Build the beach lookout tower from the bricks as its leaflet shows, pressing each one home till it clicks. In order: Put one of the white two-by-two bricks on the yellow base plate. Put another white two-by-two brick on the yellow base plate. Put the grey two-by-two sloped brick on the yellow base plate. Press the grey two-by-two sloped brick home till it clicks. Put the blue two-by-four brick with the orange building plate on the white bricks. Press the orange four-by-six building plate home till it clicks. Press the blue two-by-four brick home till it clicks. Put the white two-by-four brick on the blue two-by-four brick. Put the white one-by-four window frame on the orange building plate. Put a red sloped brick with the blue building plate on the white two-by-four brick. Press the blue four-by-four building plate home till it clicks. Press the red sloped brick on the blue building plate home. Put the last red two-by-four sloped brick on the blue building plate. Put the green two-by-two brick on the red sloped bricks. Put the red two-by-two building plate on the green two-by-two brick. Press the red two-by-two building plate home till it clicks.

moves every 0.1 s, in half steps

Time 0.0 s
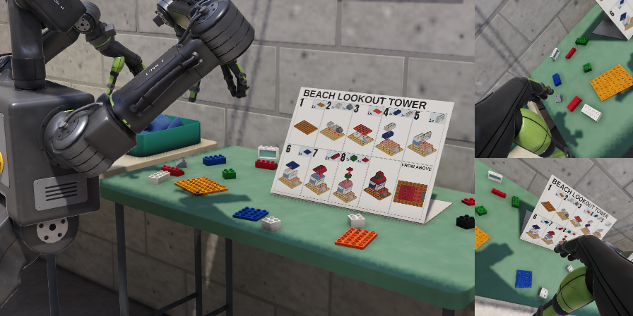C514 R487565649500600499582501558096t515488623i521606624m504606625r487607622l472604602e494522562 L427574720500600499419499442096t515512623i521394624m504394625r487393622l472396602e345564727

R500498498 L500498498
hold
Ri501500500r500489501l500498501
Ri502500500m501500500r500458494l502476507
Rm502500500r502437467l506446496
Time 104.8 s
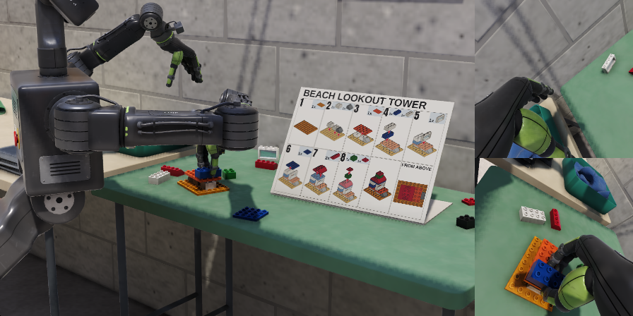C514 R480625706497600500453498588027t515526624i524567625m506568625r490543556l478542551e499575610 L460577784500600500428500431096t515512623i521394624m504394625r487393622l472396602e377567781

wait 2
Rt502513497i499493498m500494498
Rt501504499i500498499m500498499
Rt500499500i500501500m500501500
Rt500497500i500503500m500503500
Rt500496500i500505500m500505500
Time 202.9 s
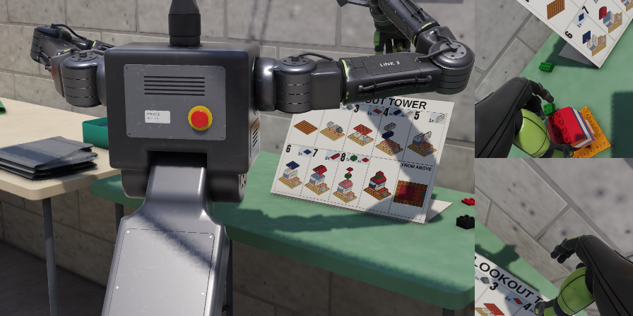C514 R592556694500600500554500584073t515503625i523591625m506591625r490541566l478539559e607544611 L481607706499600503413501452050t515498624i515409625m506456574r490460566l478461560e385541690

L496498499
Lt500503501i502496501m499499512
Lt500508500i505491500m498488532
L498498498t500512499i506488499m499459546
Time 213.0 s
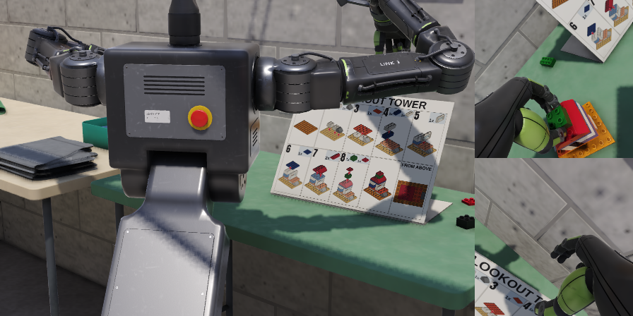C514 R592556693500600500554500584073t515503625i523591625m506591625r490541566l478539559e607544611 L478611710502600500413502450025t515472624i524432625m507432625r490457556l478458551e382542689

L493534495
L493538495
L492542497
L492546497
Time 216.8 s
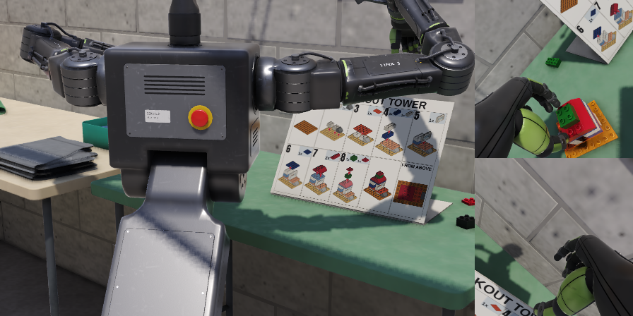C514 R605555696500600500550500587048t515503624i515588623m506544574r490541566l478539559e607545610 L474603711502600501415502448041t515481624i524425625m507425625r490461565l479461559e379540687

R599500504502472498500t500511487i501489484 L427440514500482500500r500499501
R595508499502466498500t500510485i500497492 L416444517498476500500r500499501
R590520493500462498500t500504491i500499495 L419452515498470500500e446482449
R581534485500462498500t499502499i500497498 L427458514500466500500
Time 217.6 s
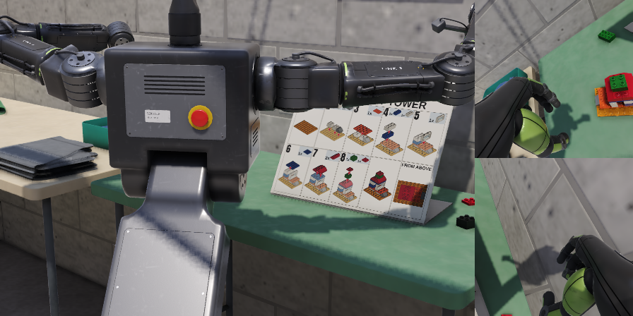C514 R639573689499600500499500600031t515515608i516578608m506544574r490541566l479539559e608549604 L443584718502600500448501415041t515481624i524425625m507425625r490460566l479461560e359535668

R537580472500462498500 L433464513500464502500
R533588471500464498500 L433462513500464502500
R529594472500472498500 L433464513500464500500
R525598474500482498500 L433464513500464500500
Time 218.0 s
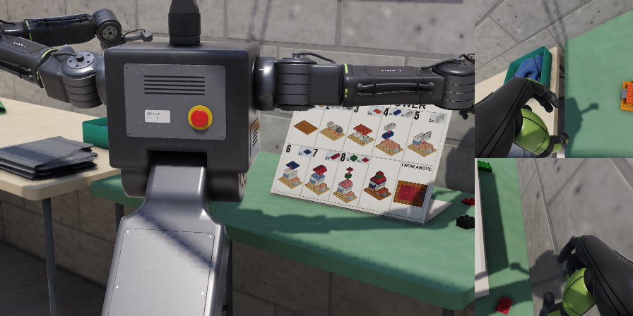C514 R646593683499600500476500597032t515515608i516579608m506544574r490541566l478539559e608552604 L429577721501600500472501404041t515481624i524425625m507425625r490460566l479461560e354536661

R521600473500490498500 L433462513500464502500e487494478
R517602472 L431462513500464502500e491492480
R512600474 L433464511500466500500e493496483
R508600475 L431464513498466500500
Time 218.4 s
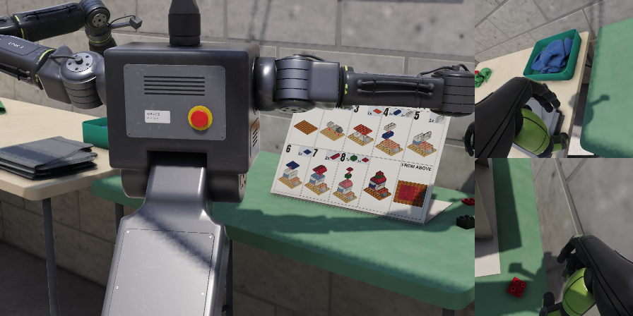C514 R650616677500600500473500596032t515515608i516579608m506544574r490541566l478539559e608556603 L415569724501600500499500400041t515481624i524425625m507425625r490460566l479461560e352535657

R497600479e498514500 L425460514498466502500
R486592484 L418454517500468502500
R482570489 L418456517500474502500
R479550491 L423460514500482500500
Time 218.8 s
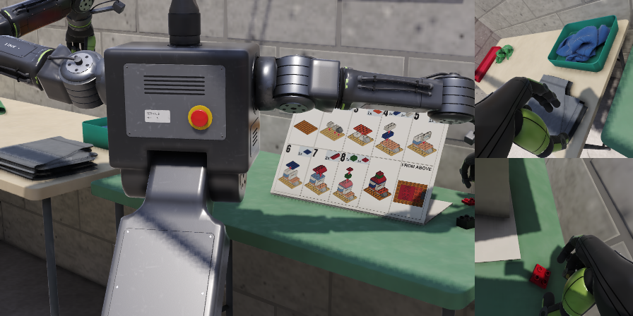C514 R648634674500600500473500596032t515515608i516579608m506544574r490541566l478539559e607560603 L398560728500600499520499402041t515481624i524425625m507425625r490460566l479461560e350535654

R487522496 L442470511
R494504497 L463480506
L481488503
hold
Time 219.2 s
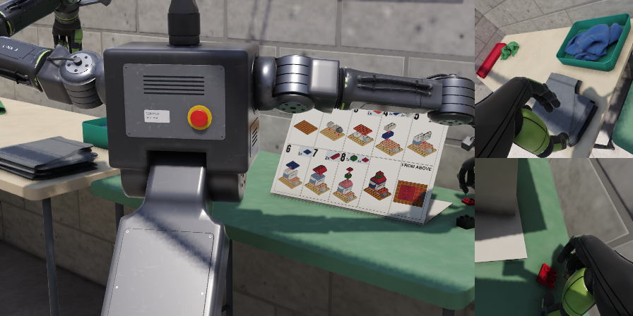C514 R647636674500600500473500596032t515515608i516579608m506544574r490541566l478539559e607560603 L391556730501600499522499402041t515481624i524425625m507425625r490460566l479461560e349536652

hold
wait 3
R500496502 L498500500
hold
hold
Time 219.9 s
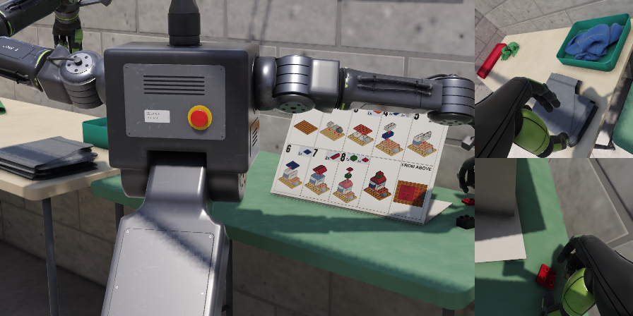C514 R647636674500600500473500596032t515515608i516579608m506544574r490541566l478539559e607560603 L391556730500600500522500402041t515481624i524425625m507425625r490460566l479461560e349536652

hold
R498498500i500499500
R496500501500498500500t500503500i500497500m500500498r500500498l500500499
R493504503500494500500t500501499i500499500m500499500r500499500l501500500
R493506503t500502500i500498500m500500499r500500499l501500499
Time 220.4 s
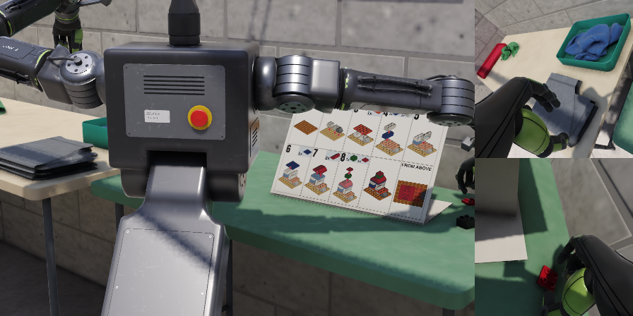C514 R646637675500600500470500595029t515516608i516577608m506543574r490540566l479539559e607561604 L391556730500600500522500402041t515481624i524425625m507425625r490460566l479461560e349536652

R496508499500498500500i500499499m500500498r500500497l500500498 L500500500
R498508498m500500497
R500508500t500499499m500500502r500500501l500500501
R498508500t501500500i500497500m500500501r500500502l500500501
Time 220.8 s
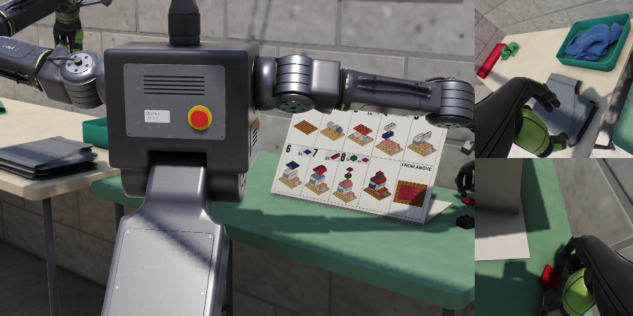C514 R646639675500600500470500595028t515517608i516576607m506543573r490540564l479539558e607562605 L392556730500600500522500402041t515481624i524425625m507425625r490460566l479461560e349536652

R498508500i500497499m500500499r500500499l500500499
R500506498t500501500m500500497
R498506498t500501498i500502500m500500502r500500502l500500501
R498506500r500500502
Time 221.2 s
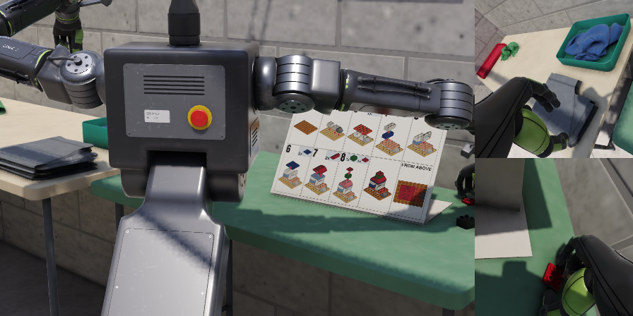C514 R646641675500600500470500595026t516518606i516575607m506543573r491540565l478539558e607563606 L391556730500600500522500402041t515481624i524425625m507425625r490460566l479461560e349536652

R498496500r500500502
Rl501500501
hold
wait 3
Rt500503500i500496500
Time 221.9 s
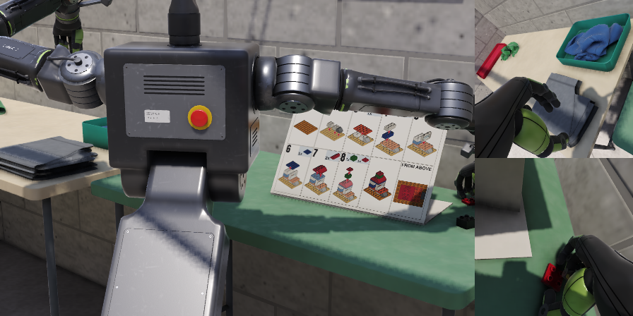C514 R646641675500600500470500595027t516518606i516576607m506543574r491540566l479539559e607563605 L391556730500600500522500402041t515481624i524425625m507425625r490460566l479461560e349536652

Rt500504500i500495500
Rt501504500
Rt501503500i501495500
Ri501495500
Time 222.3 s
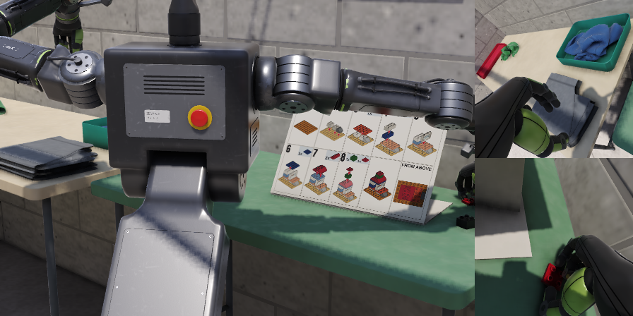C514 R646641675500600500470500595019t517522606i517570607m506543574r491540566l479539559e607563605 L391556730500600500522500402041t515481624i524425625m507425625r490460566l479461560e349536652

Ri500496500
Rt500503500i500496500
Rt500501500i500500501
Ri500498499m500500499r500500499l500500499
Rm500500497r500500497l500500498
Rt500502499i500497499l500500497
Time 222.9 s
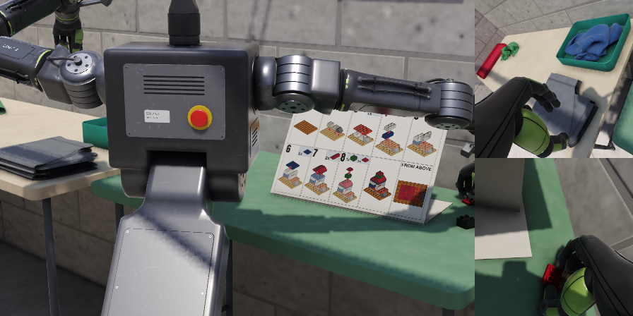C514 R646641675500600500470500595016t517524606i517566607m506544573r491540564l479539558e607563605 L391556730500600500522500402041t515481624i524425625m507425625r490460566l479461560e349536652

Rm500500497r499500497
Rm500500497r499501498l500501498
hold
hold
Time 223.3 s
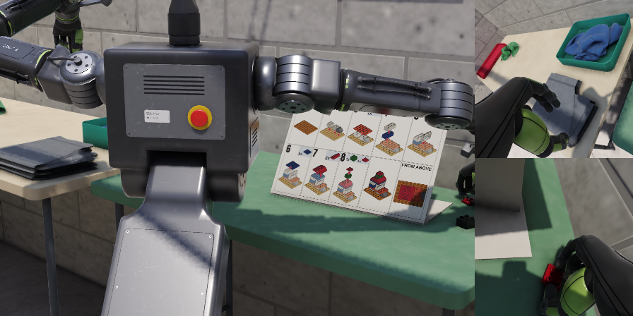C514 R646640675500600500470500595016t517524607i517567608m506544569r490541561l479540555e607563605 L391556730500600500522500402041t515481624i524425625m507425625r490460566l479461560e349536652

hold
hold
R500500500
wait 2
R498482500
